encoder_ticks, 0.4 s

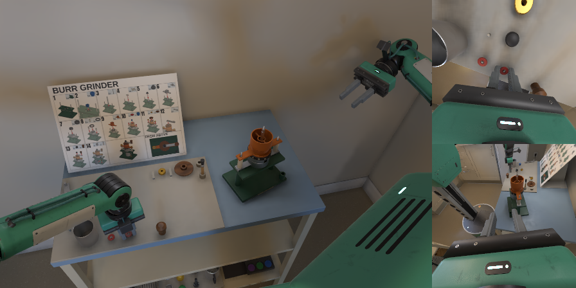R joints 92 47 -84 52 -31 107 -92, 665 -346 304, -31 82 -48, 93 36 1, 36. L joints 100 65 -120 116 84 -69 -111, 493 348 26, 0 -1 -100, 31 -95 1, 19. Torso joints 588. Base. Camera 26 197 841, 69 -15 -71, -18 -98 3
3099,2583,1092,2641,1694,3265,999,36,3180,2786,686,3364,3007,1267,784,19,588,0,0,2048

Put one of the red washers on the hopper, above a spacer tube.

3099,2584,1092,2642,1694,3264,999,36,3198,2793,699,3373,3023,1243,780,0,588,0,0,2048
